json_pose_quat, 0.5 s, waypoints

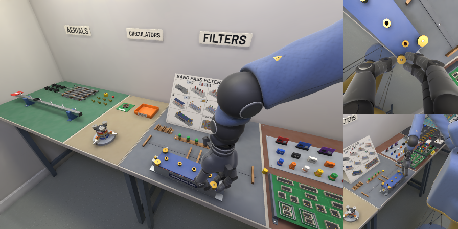R 462 -16 84, 3 -3 -100, 59 -81 4, 16, tips 0 -20 176, 15 19 178, -15 17 177. Camera 139 25 577, 78 27 -57, 32 -95 0
{"arm": {"position": [0.462, -0.016, 0.084], "rotation": [0.018, 0.951, 0.309, 0.008], "gripper": 0.016, "thumb": [0.000, -0.020, 0.176], "index": [0.015, 0.019, 0.178], "middle": [-0.015, 0.017, 0.177]}}

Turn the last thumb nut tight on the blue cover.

{"arm": {"position": [0.459, -0.015, 0.091], "rotation": [0.018, 0.782, 0.622, 0.014], "gripper": 0.012, "thumb": [0.000, -0.018, 0.175], "index": [0.015, 0.017, 0.176], "middle": [-0.015, 0.017, 0.176]}}
